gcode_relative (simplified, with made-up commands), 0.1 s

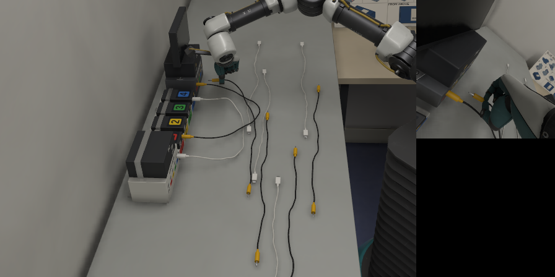R 375 -668 890, -1 -7 -100, -64 -77 6, 0, tips 17 39 107, 19 52 109, 6 45 63, -10 43 56, -22 42 51. Base. Camera 1156 601 1815, -38 -69 -62, -84 54 -8

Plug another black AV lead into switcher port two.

M100 (thumb) 0.0 -2.1 2.1
M100 (index) 0.0 1.9 2.1
